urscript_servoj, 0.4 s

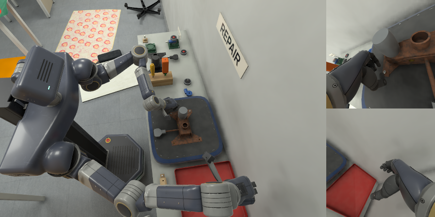R joints 26 103 -32 31 51 -92 -14, 682 -324 375, 0 0 -100, 98 21 0, 88, tips 15 -4 124, 21 99 126, 4 99 125, -12 99 122, -28 99 105. L joints 29 88 -99 102 49 -94 109, 507 137 85, 3 2 -100, -83 -56 -3, 11, tips 17 -29 106, 18 -65 108, 7 -44 74, -10 -40 66, -21 -39 59. Torso joints 500. Base. Camera 460 -374 1039, 0 49 -87, 100 -3 -2
servoj([0.4567, 1.7898, -0.5561, 0.5369, 0.8986, -1.6031, -0.2527]) # right
rq_move(21) # right
set_thumb([0.015, -0.004, 0.124]) # right
set_index([0.021, 0.099, 0.126]) # right
set_middle([0.004, 0.099, 0.125]) # right
set_ring([-0.012, 0.099, 0.122]) # right
set_little([-0.028, 0.099, 0.105]) # right
servoj([0.5051, 1.5361, -1.7339, 1.7872, 0.8573, -1.6461, 1.9107]) # left
rq_move(226) # left
set_thumb([0.017, -0.029, 0.106]) # left
set_index([0.018, -0.065, 0.108]) # left
set_middle([0.007, -0.044, 0.074]) # left
set_ring([-0.010, -0.040, 0.066]) # left
set_little([-0.021, -0.039, 0.059]) # left
set_torso([0.500])
set_base([0.000, 0.000, 0.0000])

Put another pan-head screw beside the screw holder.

servoj([0.4563, 1.7903, -0.5563, 0.5360, 0.8985, -1.6027, -0.2530]) # right
servoj([0.5015, 1.5188, -1.7494, 1.7807, 0.8386, -1.6374, 1.9188]) # left
rq_move(225) # left
set_middle([0.007, -0.044, 0.073]) # left
